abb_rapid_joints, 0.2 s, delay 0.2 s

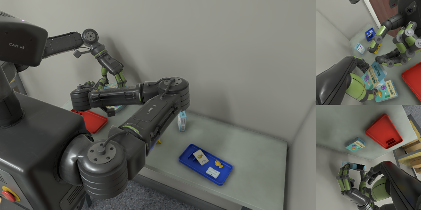R joints 88 9 -100 122 17 -82 -50, 459 93 203, 98 14 11, 2 53 -85, 12, tips 15 33 124, 24 60 125, 6 60 126, -10 40 66, -22 39 59. L joints 84 32 -81 72 118 -73 -59, 527 90 138, -5 -5 -100, 8 100 -6, 51, tips 16 -14 124, 23 -81 126, 6 -80 125, -10 -43 56, -22 -42 51. Torso joints 380. Base. Camera -190 -440 773, 70 31 -65, 42 -91 1
T_ROB_R: MoveAbsJ [88.1,9.5,-100.5,121.9,16.7,-82.0,-50.0], vmax, fine, tool0;
T_ROB_R: g_MoveTo 12.0;
T_ROB_R: Set_thumb [15.2,33.1,124.4];
T_ROB_R: Set_index [24.0,60.1,125.4];
T_ROB_R: Set_middle [6.0,60.1,125.6];
T_ROB_R: Set_ring [-9.7,40.0,66.2];
T_ROB_R: Set_little [-21.5,38.9,59.2];
T_ROB_L: MoveAbsJ [83.8,32.2,-80.9,72.0,118.3,-73.2,-58.8], vmax, fine, tool0;
T_ROB_L: g_MoveTo 51.3;
T_ROB_L: Set_thumb [16.4,-14.0,124.5];
T_ROB_L: Set_index [23.5,-80.8,125.6];
T_ROB_L: Set_middle [6.5,-79.7,125.3];
T_ROB_L: Set_ring [-9.7,-43.2,55.6];
T_ROB_L: Set_little [-22.2,-42.3,50.7];
Set_torso [379.5];
Set_base [0.0,0.0,0.0];

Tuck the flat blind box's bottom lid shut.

T_ROB_R: MoveAbsJ [87.2,10.1,-102.4,119.5,14.6,-79.0,-49.6], vmax, fine, tool0;
T_ROB_R: g_MoveTo 11.7;
T_ROB_R: Set_thumb [15.3,32.9,124.0];
T_ROB_R: Set_index [24.1,60.0,124.8];
T_ROB_R: Set_middle [6.0,60.9,125.2];
T_ROB_R: Set_ring [-9.7,40.1,65.7];
T_ROB_R: Set_little [-21.3,39.3,59.5];
T_ROB_L: MoveAbsJ [83.8,32.3,-80.9,72.1,118.3,-73.2,-58.7], vmax, fine, tool0;
T_ROB_L: g_MoveTo 36.7;
T_ROB_L: Set_thumb [16.4,-31.0,121.5];
T_ROB_L: Set_index [22.7,-73.4,125.1];
T_ROB_L: Set_middle [6.3,-70.4,123.4];
T_ROB_L: Set_ring [-9.8,-43.4,55.5];
T_ROB_L: Set_little [-21.7,-41.9,51.1];
Set_base [0.0,-0.1,0.0];
